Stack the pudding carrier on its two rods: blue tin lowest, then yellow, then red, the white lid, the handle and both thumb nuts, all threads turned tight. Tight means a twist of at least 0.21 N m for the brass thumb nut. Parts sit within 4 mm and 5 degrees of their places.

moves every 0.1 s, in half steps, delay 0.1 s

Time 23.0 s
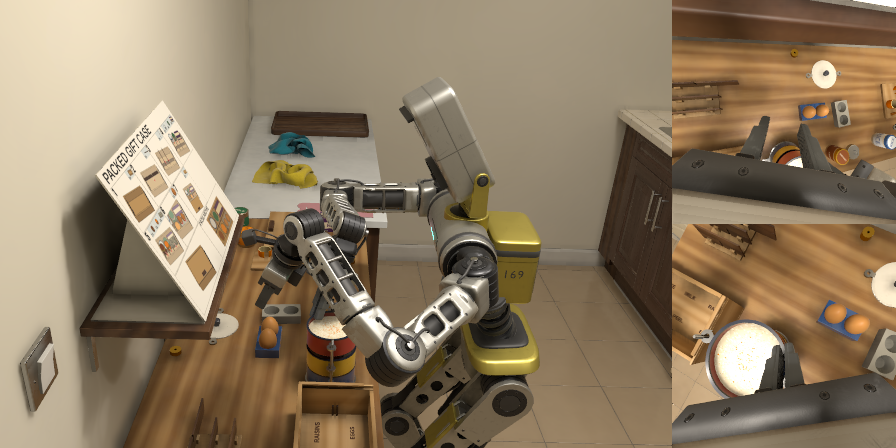C526 R495712562468591474435499576005e506675647 L468686540463589527533485593040e531679485

hold
hold
R500502500500500500513
hold
hold
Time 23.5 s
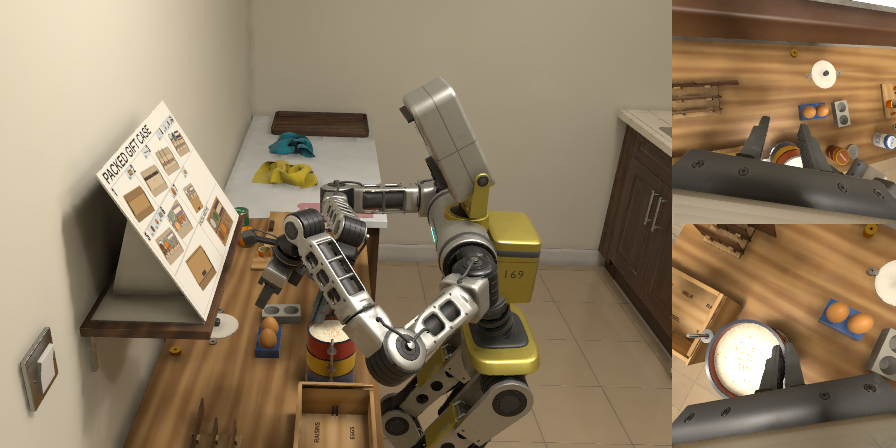C526 R495714562467591473435499576017e506676648 L469686541463589527533485593040e531679485

L500500500
R500498500 L501500503
R500476500 L508508514497498496500
R501450507 L518518526494494490500
R502440533502496501500 L527526542491490483500
R503444561503492502500 L535534556488488480500e468484528
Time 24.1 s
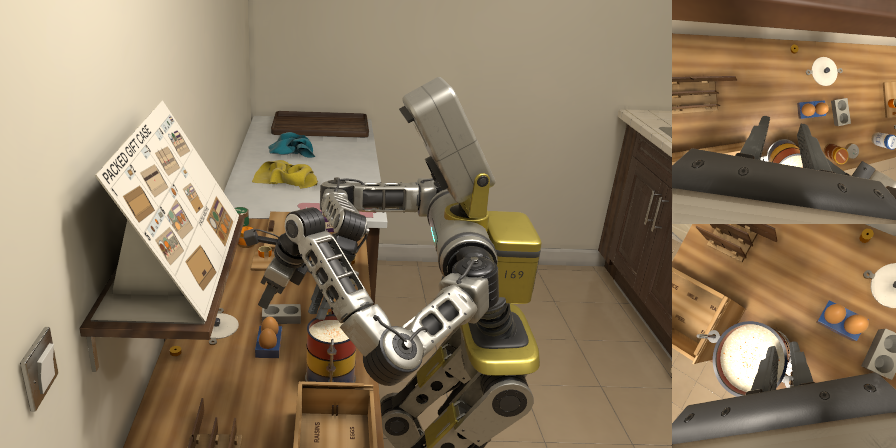C526 R495709563468591473435500576018e506673648 L470688543466591524530486594040e529680487

R503470584503488502500 L538540563488488477500e467472530
R506498597503486502500 L538538563486486476500
R507512602505486503500 L538538563485486478500e466464541
R507512602504486505500 L536538566487488482500e471452539
R507512602505484503500 L532538566490490485500e469464547
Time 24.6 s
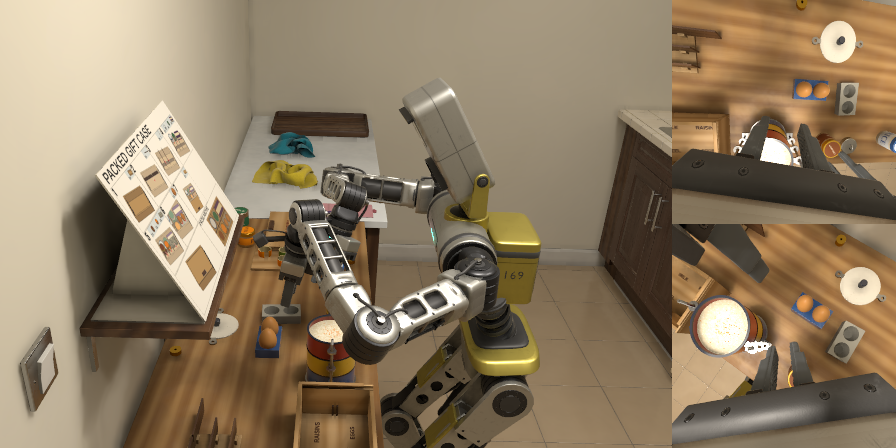C526 R496702585468591472427496569018e507673669 L480698560483598509516494598040e520673496

R504512603505484503500 L526540569491494488500
R507514602505486503500 L517542569492496493500
R507514602505486503524 L511542570495500497500
R505512601505486503500 L503540573499504502500
R505512601505486503500 L495540575501506507500
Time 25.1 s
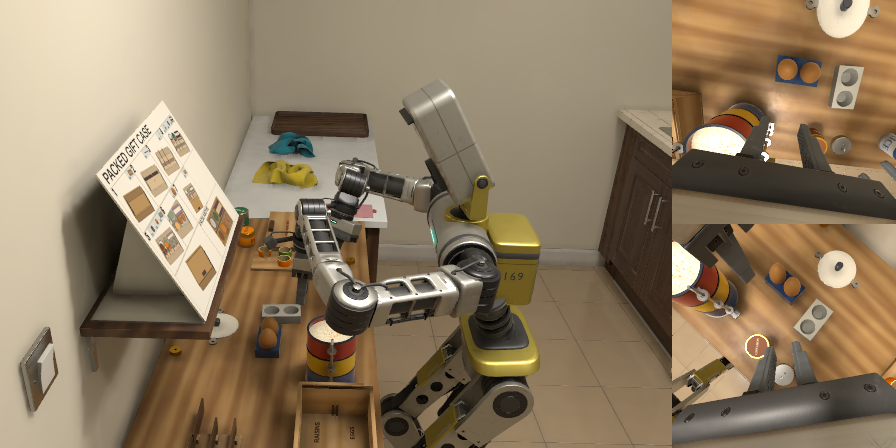C526 R498706614469591472419490557039e519678698 L486709579492600500510501599040e510670511

R507512602504486505500 L489540574502510513500
R507512602504486505500 L481540574505514516500
R507514602505486503500e608496569 L475538573508516518500
R504514603505486503500e612490558 L467538571509516521500
R504512603504486505500e613486544 L451536560506516522500
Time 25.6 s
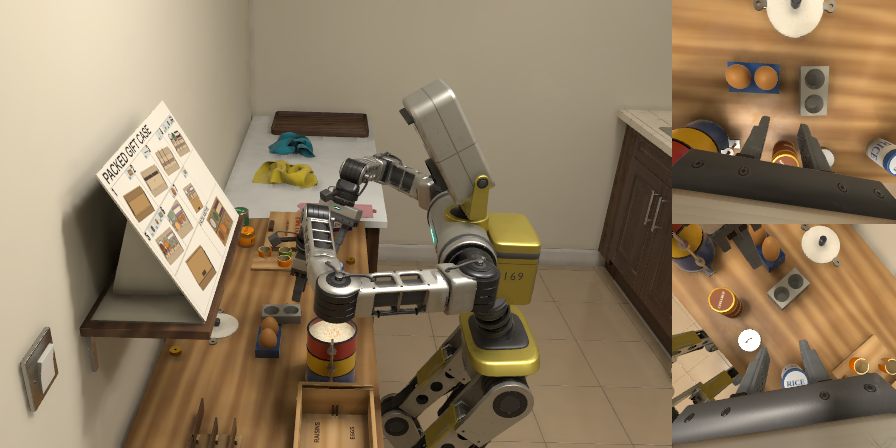C526 R500709642469591471412485545042e545680720 L483720599480598504520500598040e505675526

R506512604504486505500 L438532546505514519500
R507512602505486503500 L426524525506510515500
R507512602505484503500 L419518505503506511500
R504512603504484505500 L416512487502504505500
R506514604504486505500 L417506477
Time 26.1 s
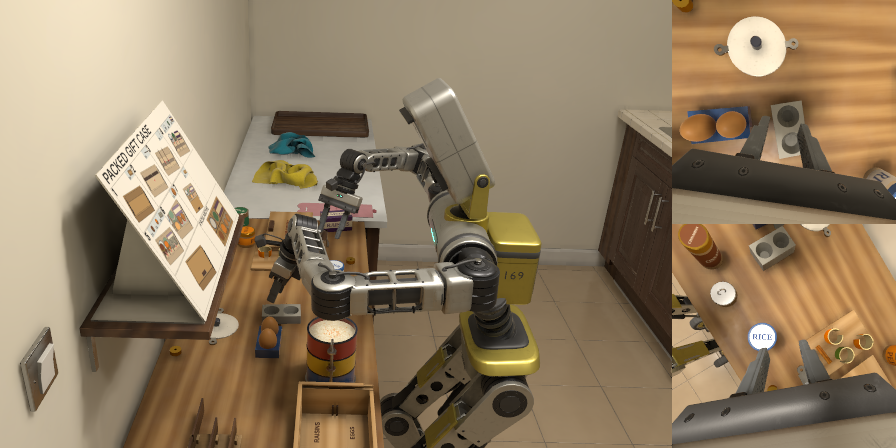C526 R502712670470591470407480532042e575676729 L465728610467594511531500595040e503679534

R507514602507486504500 L417504472
R505512601507484504500 L419504473
R505514601504484505500 L424504476
R504520596504484505500 L432506478
R498536570504484505500 L450512486
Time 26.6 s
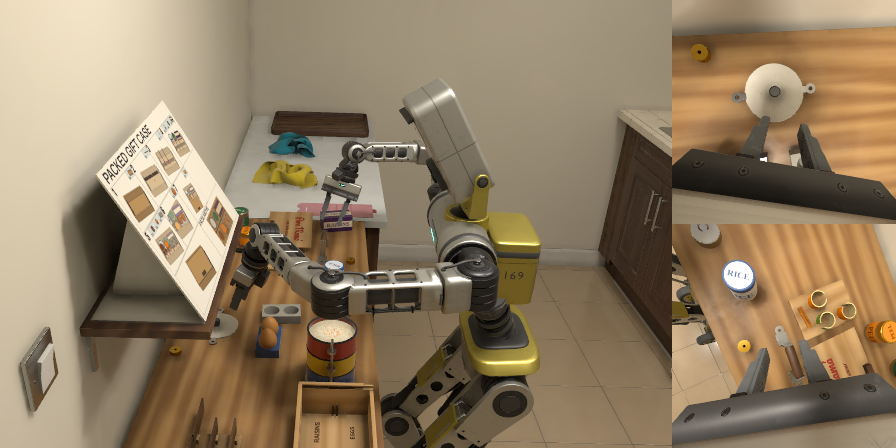C526 R503716698470591470405475518042e590671728 L443730603466594512532500595040e503680537

R490548538505486503500 L467518493
R489540515505490503500 L483516497
R493526501 L492510498
R496514495502498501500 L497506501
R497508496
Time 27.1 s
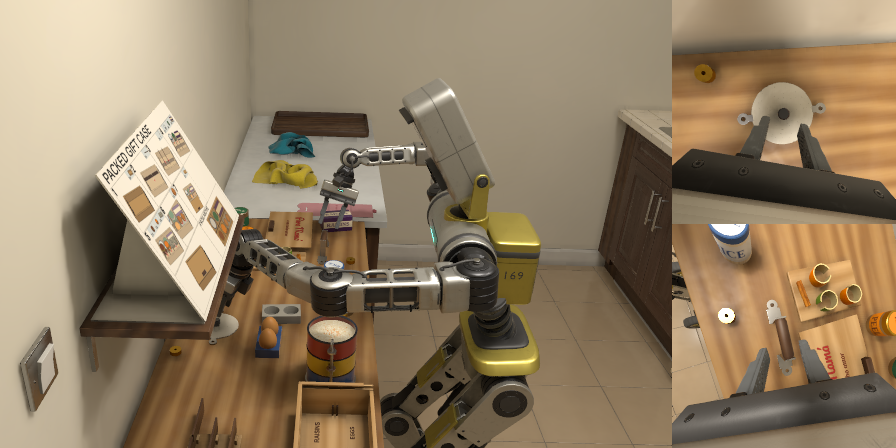C526 R501726709471591470404472507042e589671728 L435733601466593512532500595040e503682542

L500502500
hold
hold
hold
L495514502
L489530503
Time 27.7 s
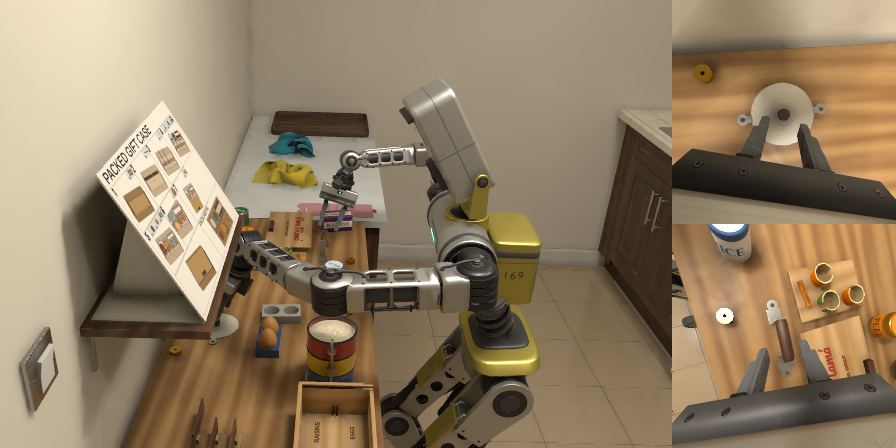C526 R501727708471591470404472507042e589671729 L435734601466593512532500595040e503682543

L485540503
L484540505
L488532505
L494520503
L496508500
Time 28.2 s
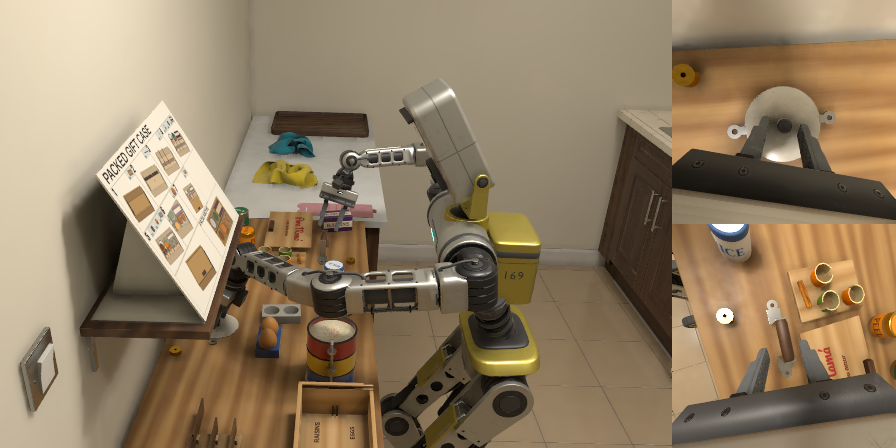C526 R501727708471591470404472507042e589671729 L431744602466593511532500595040e504687548

hold
hold
L502500501500498500460
hold
L500500500
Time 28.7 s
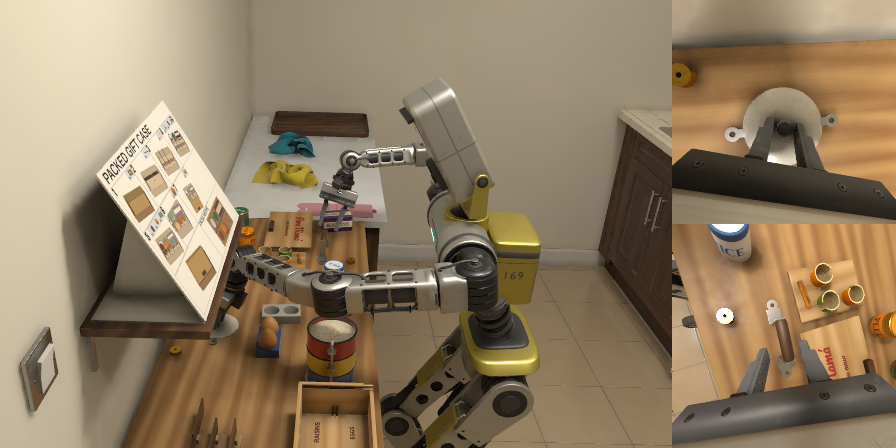C526 R501727708471591470404471507042e589671729 L431744602466593511531500595019e504687548

hold
L500496500
L499478502
L503456504
L528444516
L553442527
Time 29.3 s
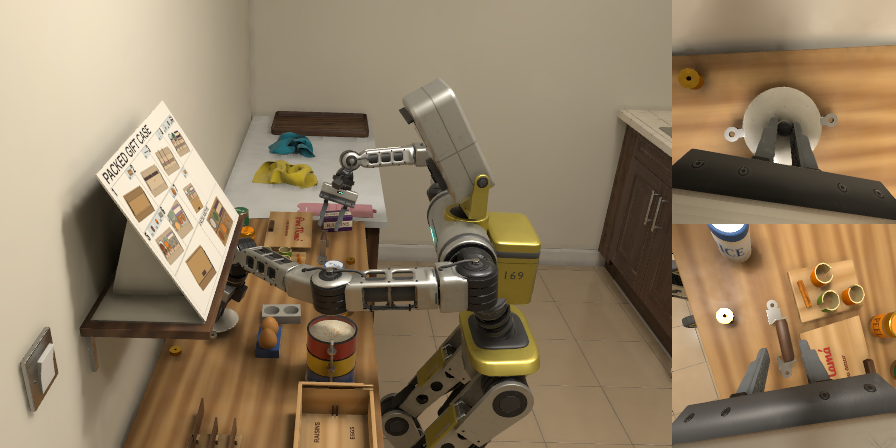C526 R501727708471591470404472507042e589671729 L433737604466593511531500595019e503683546

L571446537
L577452543
L572448540
L561438530498502499500
L554428502
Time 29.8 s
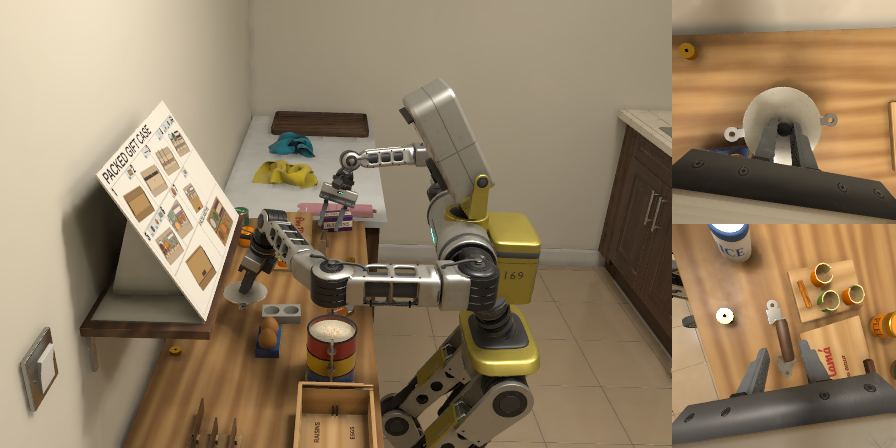C526 R501727708471591470404472507042e589671729 L450723613466593511531500595019e503677543

L550426473
L556444449
L567464437
L573474431501502498500
L571474430
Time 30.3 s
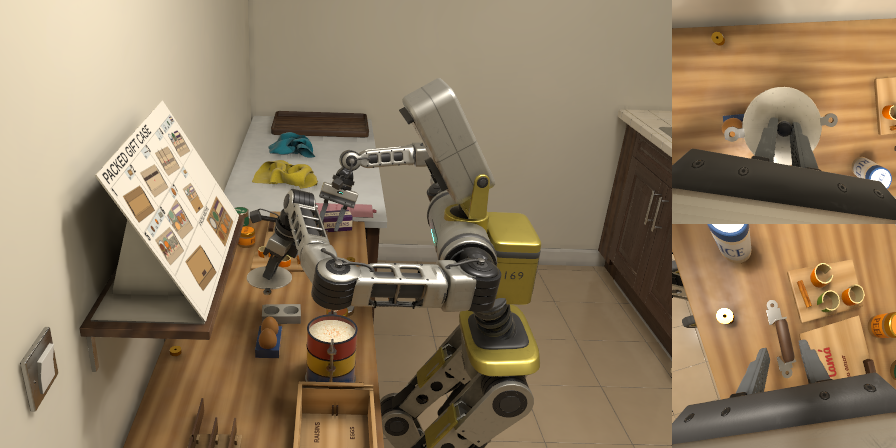C526 R501727708471591470404472507042e589671729 L467708602466593511532500595019e504669530

L568472428
L563470423498502499500
L557468417
L551468416
L549472415
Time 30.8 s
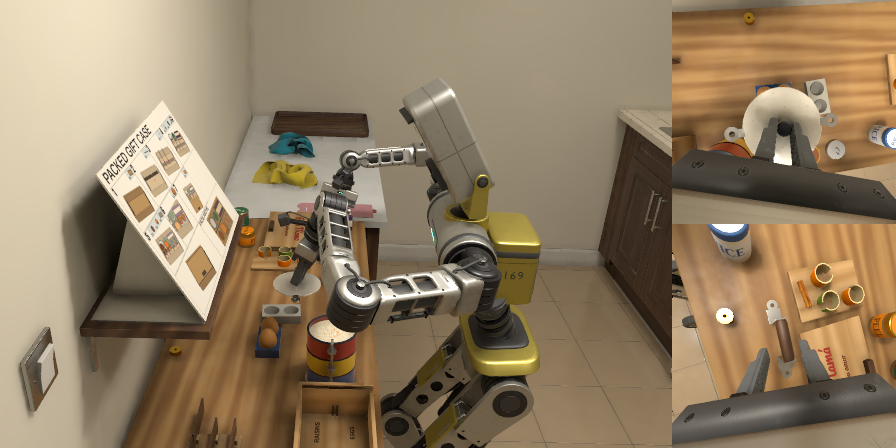C526 R501727708471591470404472507042e589671729 L484700582466593512534500594019e512667508

L550480414
L555496414501502498500e572502421
L555514421
L548522435
L536522451498500499500
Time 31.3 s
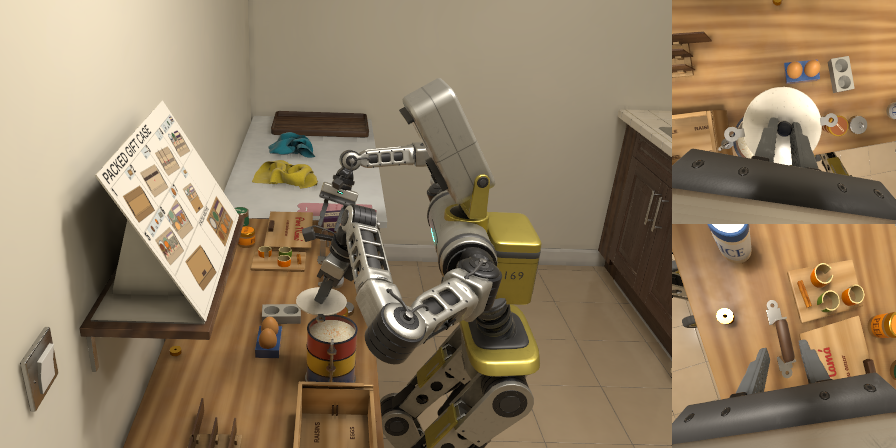C526 R501727708471591470404471507042e589671729 L499699559466593513534500594019e530668487

L524516470
L514510483
L508504490
hold
L501500498
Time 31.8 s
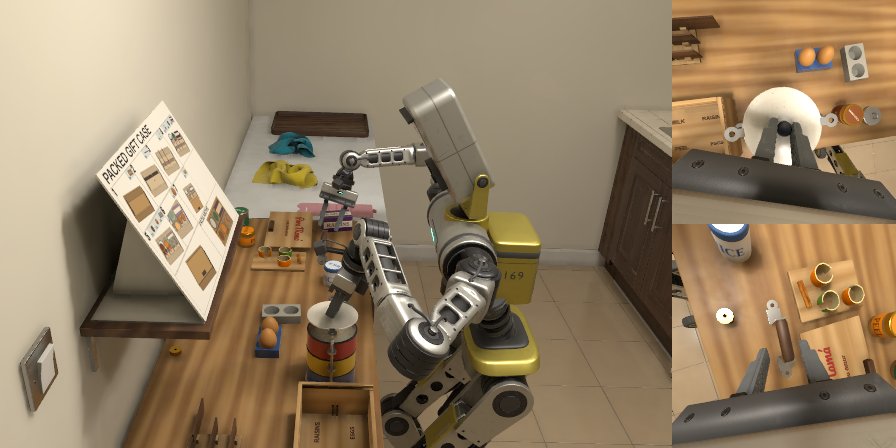C526 R501727708471591470404472507042e589671729 L504702553466593512535500594019e540670480

hold
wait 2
R495508497 L500506500
R492518493 L500514500
R490528492 L500518500
R488534489 L500518500
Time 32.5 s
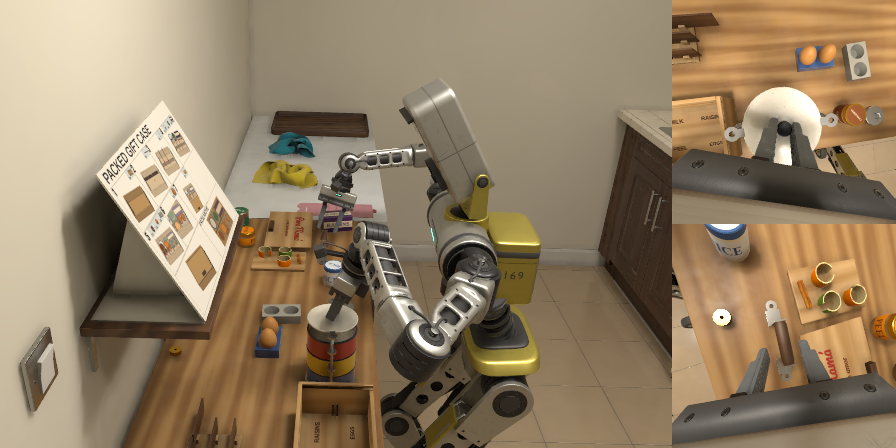C526 R500729707471591470404471507042e588672729 L504704553467593512535500594019e540671479

R490532490 L500518500
R490524492499500502500 L500520500
R494516494 L500518500
R497512496 L500514500
L500508500
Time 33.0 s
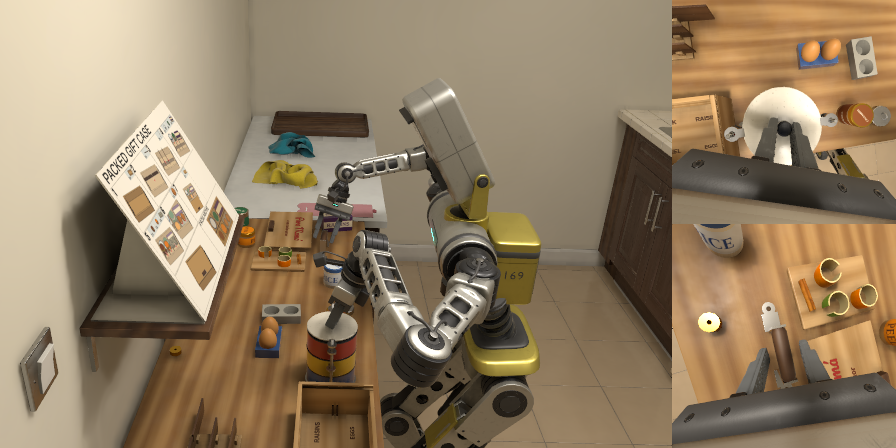C526 R498736705470590469405471507042e584673729 L504709553466593512535500594019e541674478

hold
hold
R500500500500500500460 L500502500500500500514
R500500500500500500460
R500500500500500500476
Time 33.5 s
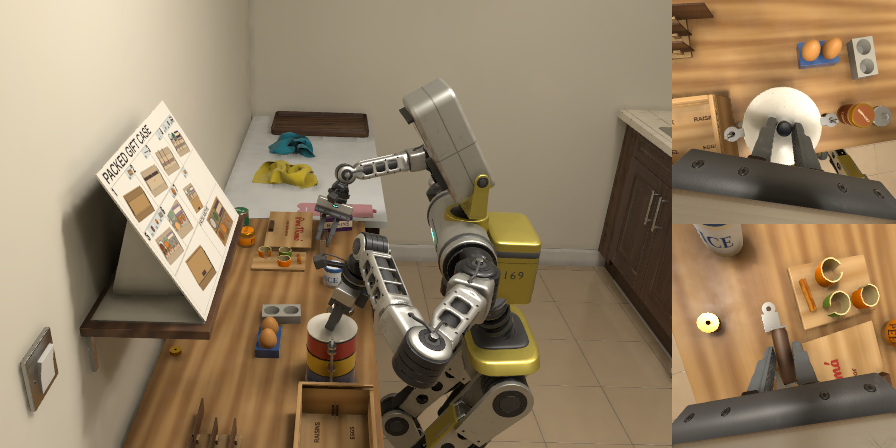C526 R498736705470590469405471507019e584673729 L504710553466593512535500594033e541674478

hold
R500486500 L500492500
R500460500 L500476500
R498432495 L500462491
R498410483500498500500 L498450474497504501500
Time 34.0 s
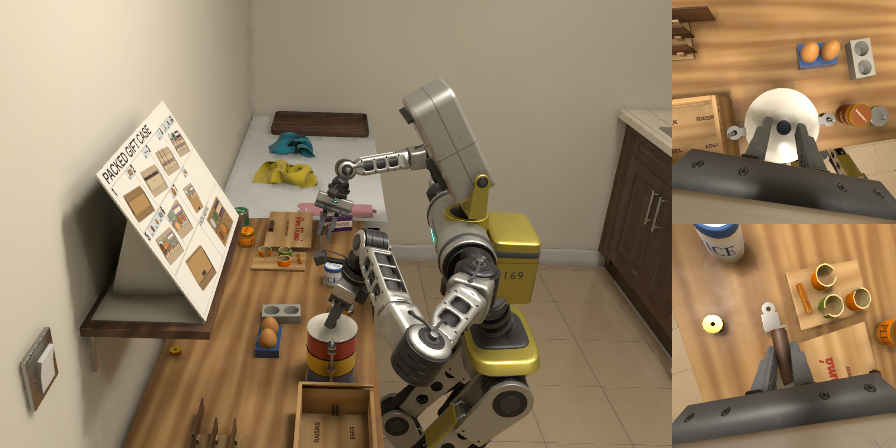C526 R497728705470590469405471507019e585673729 L504705552466593512535500594033e541672478

R498402462 L497454452492508502500
R498412442 L498472435490510501500
R497432423500498500500 L497488423490512501507
R495452406 L499494419489512503500
R496466397 L498494421489512503500
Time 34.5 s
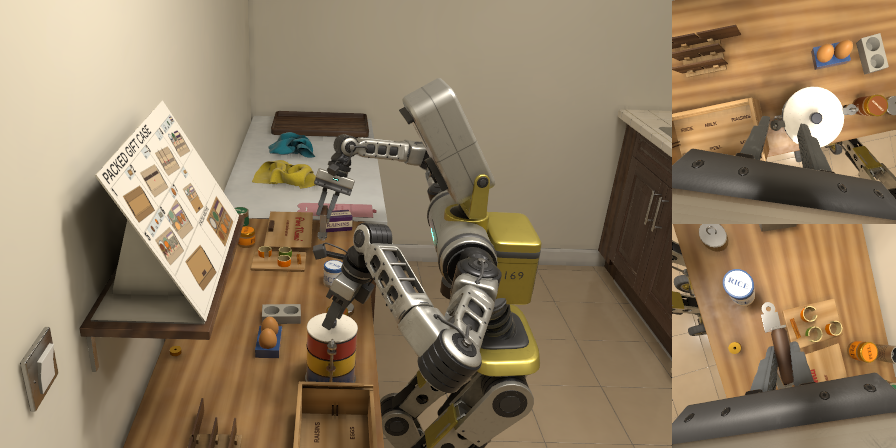C526 R497707687471591469404471505019e578675729 L503698535465594508543509590040e556672472

R498474393498498499500e433512497 L497492423489512503500
R498476393e425506490 L496492429489512503500e537500491
R498478393e416504486 L497494439490510501500
R498478393 L499498452493508501500
R500478393 L499496470
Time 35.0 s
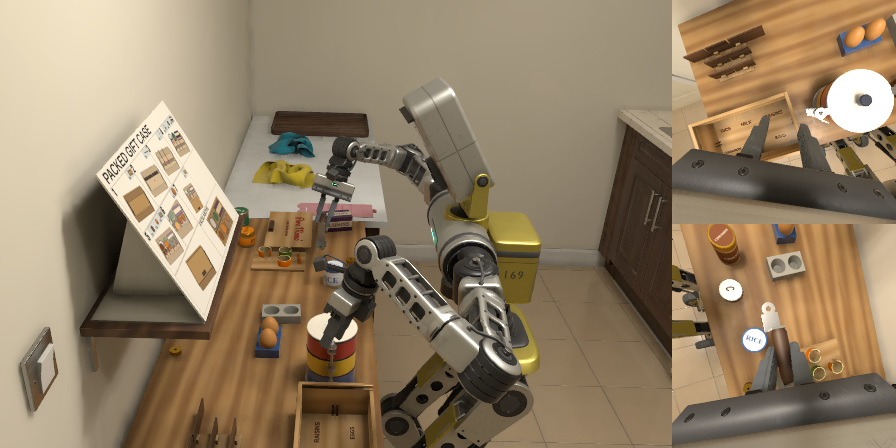C526 R496701661471591469404471504019e562677727 L503696518465594503551517584040e568674470

R502478394500498500500 L499498486497502501500
R502480394 L498500495
R502480394
R505482393e413478433
R505482393497498501500
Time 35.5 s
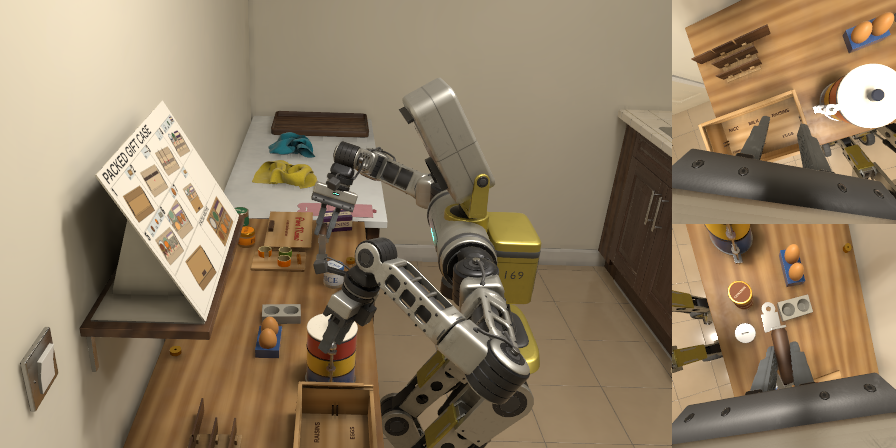C526 R497696631472591469404472503019e534675713 L502696515464593502553518583040e571673469

R507482392 L500500500
R509484393
R509484393
R509484393500498500500
R510484391
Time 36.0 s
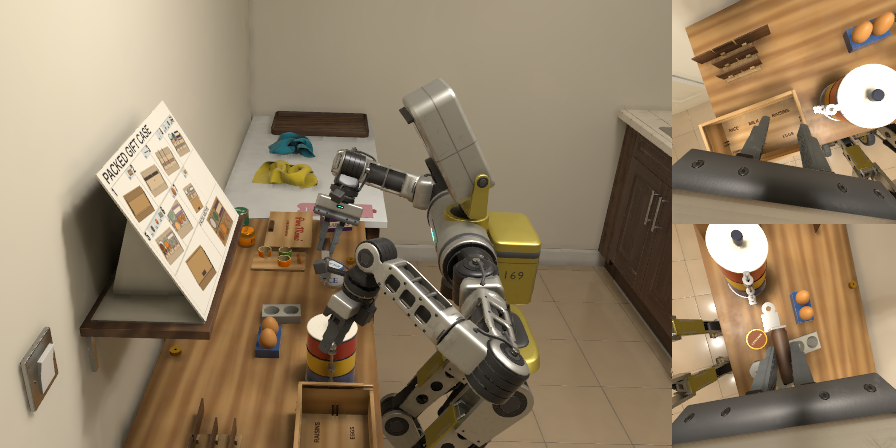C526 R499691599472591468404471502019e512666684 L502696515464593502553518583040e571674469

R512486392
R511488394
R509496393
R507504392
R506512398499498502500
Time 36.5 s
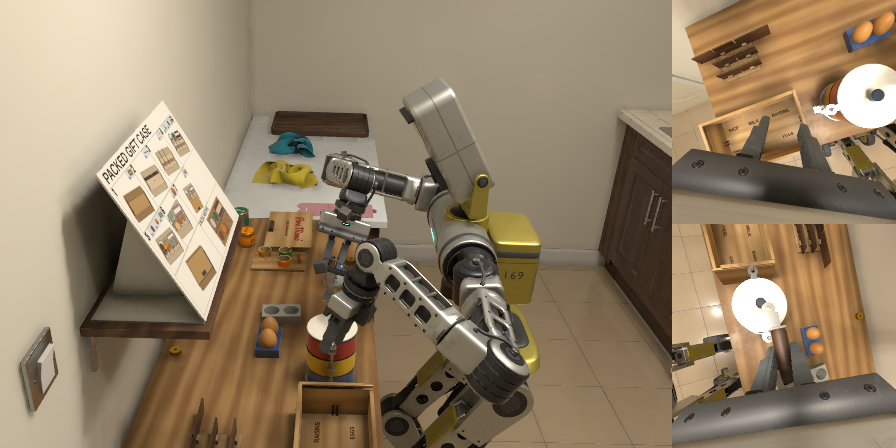C526 R502689572472591469404472502019e508661660 L502696515464593502553518583040e571674469

R507518410
R504518431498498499500
R501514457
R499510477
R500504488
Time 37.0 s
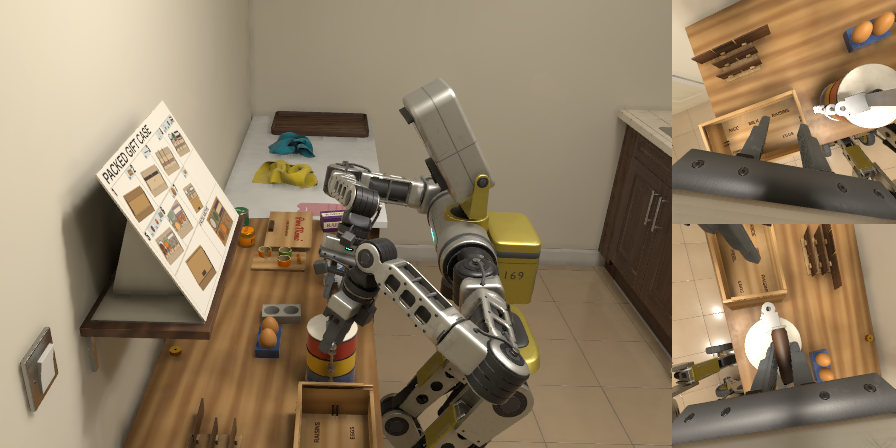C526 R503693553473591468404472501019e509660641 L502696515464593502553518583040e571674469

hold
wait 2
R500500500
hold
R500504500499500502500
R500510500
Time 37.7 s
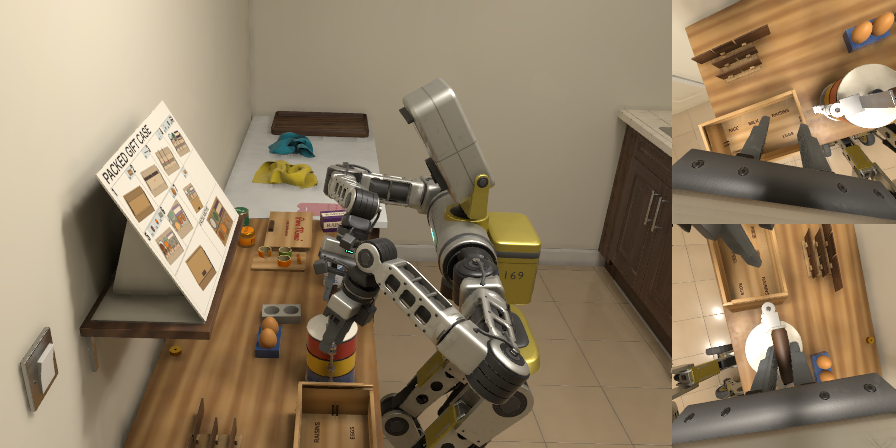C526 R503694552473591468404472501019e509660639 L502696515464593502553518583040e571674469

R500516500501500503500
R500518500
R500518500
R500518500
R500516500
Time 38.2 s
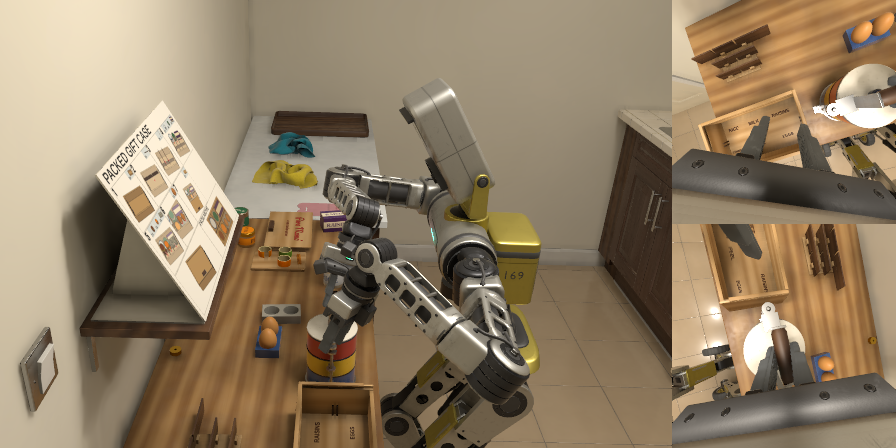C526 R503698552472590468405470501019e509662640 L502696515464593502553518583040e571674469

R500514500
hold
hold
R500502500500500500517
hold
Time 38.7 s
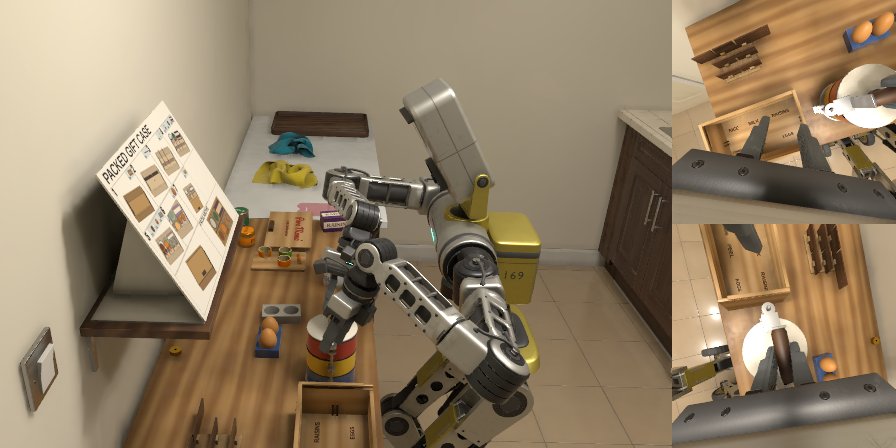C526 R503701552471590468405470501024e508664640 L502696515464593502553518583040e571674469

hold
hold
R502496501 L501502498502502501500
R506476506 L505508491506504506500
R510452515 L511516483513508510500
R510444535501504498500 L515526477520512513500
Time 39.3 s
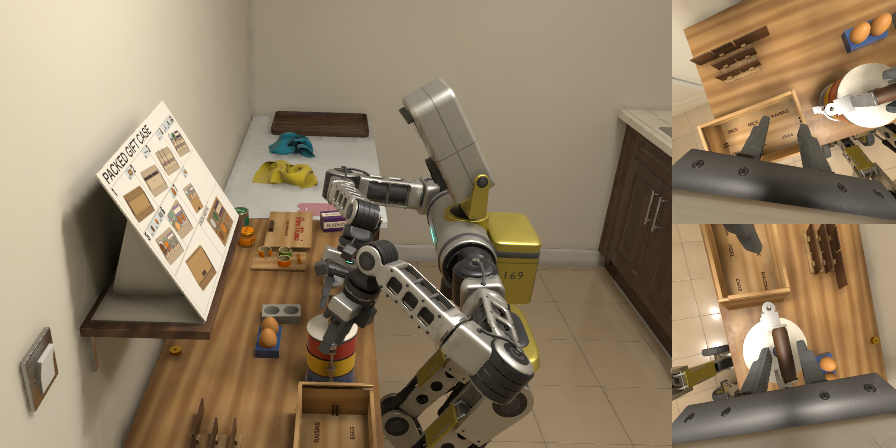C526 R504697553472590468405470501036e509661641 L503697513462592506554517582040e580673469

R508452555501508494500 L516532472524514518500
R507482577501512489500 L513534473525514521500
R509514594502516488500 L507534474526514524500
R509530603502518488500 L499536481525512525500
R511532604502518488500 L488538489525510525500
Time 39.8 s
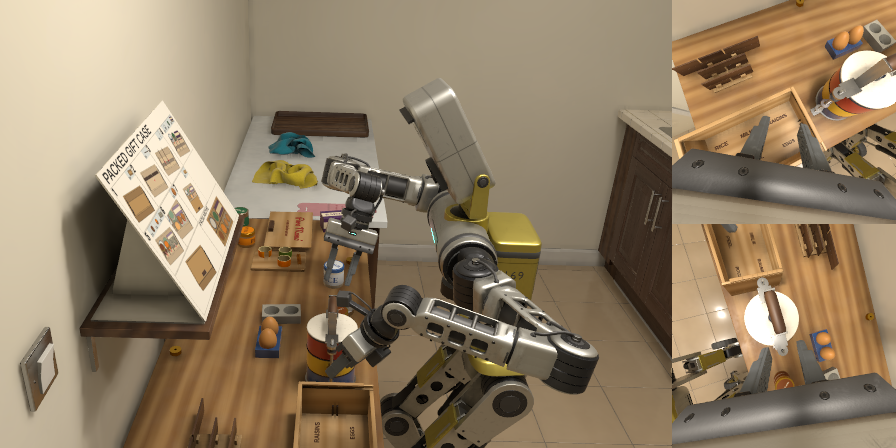C526 R506691569475592471403476509036e508660654 L506705507450581529562510578040e603671474

R512532603504518489500 L464540507522508522500
R512530603504518489500 L440542526520506518500
R511530604504516489500 L425536545513502510500e426512473
R511530604504516489504 L418524557505498503500
R512530603504518489500 L417518563501496498500
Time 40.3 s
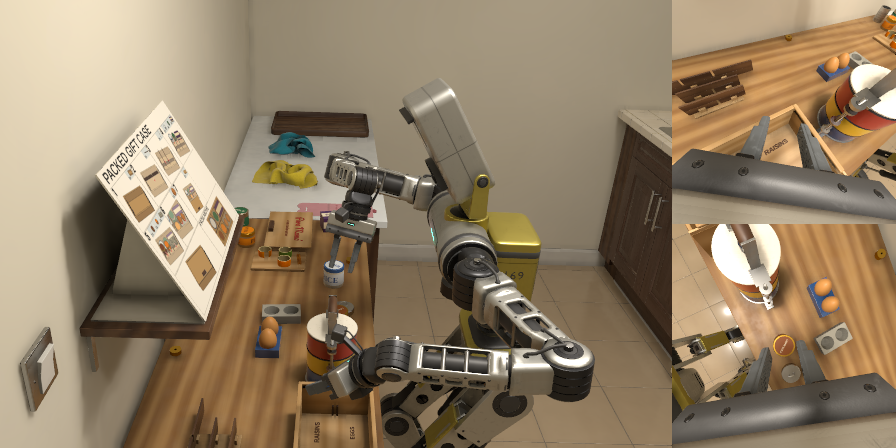C526 R509699598480595477404486524036e511667679 L494716511439564547565506576040e599675472

R512530603506518490500 L417516566498494495500
R512530603505518491500 L416514565498492495500
R510528602505518491500 L417512563498492495500
R510528602506518490500 L417512563497492496500
R512528603506518490500 L417514563497494496500
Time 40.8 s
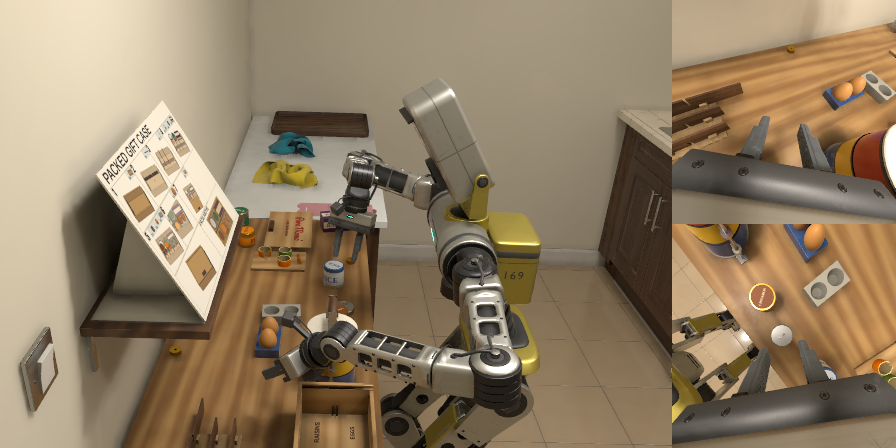C526 R512707626485597483409493540040e525674704 L471721528439566544561503579040e568677470

R512528603505518491500 L417514563498494495500e391510535
R512528603505518491500 L417514563498492495500e395506545
R512530603507518492500 L417514563497492496500e399506554
R512530603507518492500 L418514562497492496500e408504559
R509528603507518492500 L418514562497492496500
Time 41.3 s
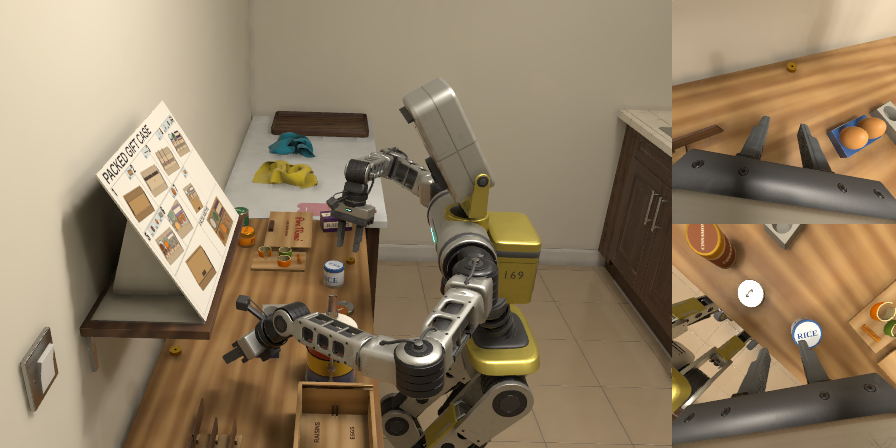C526 R515715654491599490417498555040e551678723 L448725546440570539556502583040e538680480

R509528603507520492500 L417512563497492496500
R511532600507520492500 L417514563497494496500
R511536595507518492500 L419516560499494497500
R508546573507518495500 L431522551501494498500
R507556545507516495500 L446530539
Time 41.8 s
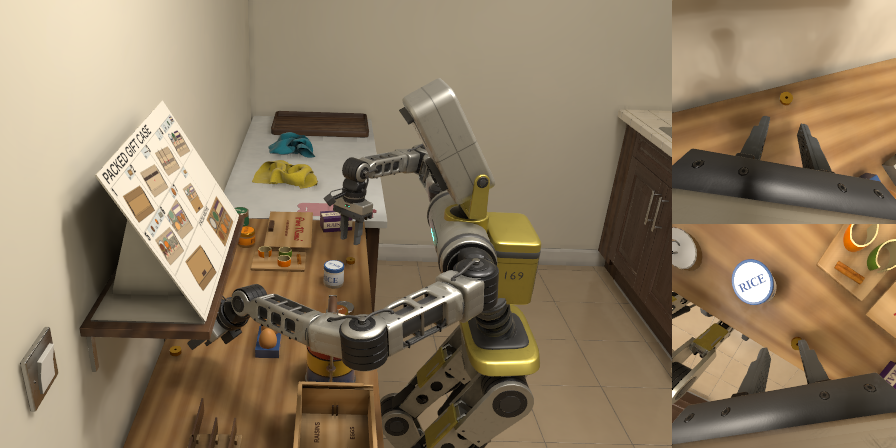C526 R518724682497600496428501569040e576676729 L426729563441573534551501586040e516682502

R503544523505510496500 L465528522502496501500
R501528507503506499500 L482522508
R500514500 L493512501
R500508500500502500500 L497508501502500501500
hold
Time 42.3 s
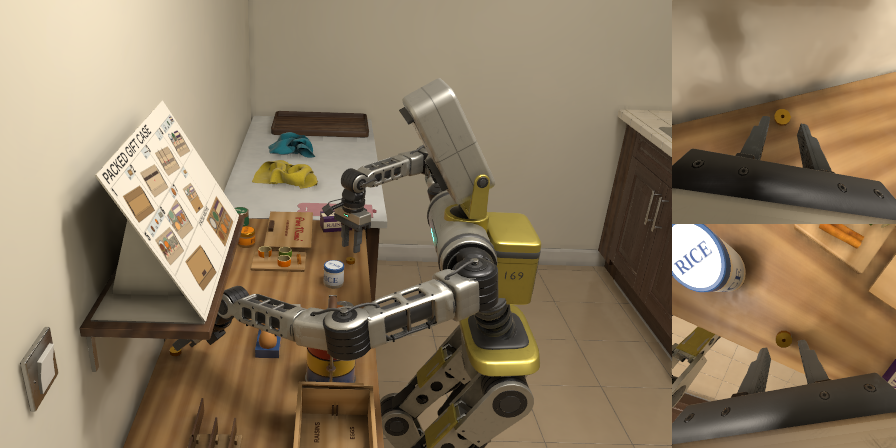C526 R519734689500600500434500575040e579676729 L417736569440572534549500587040e510687512

hold
hold
R501514498 L491512504
R501532498 L481524510499500502500
R500542500 L474530513
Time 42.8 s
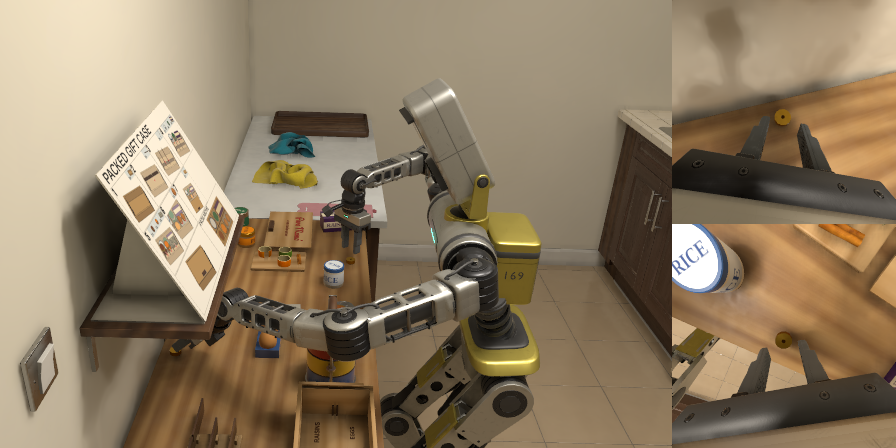C526 R519736689500600500435500576040e579676729 L416737570440572534549500587040e510687513

R500542500501500498500 L474530513
R500534500 L480526512
R500522500 L486516508
L494506503
R500502500
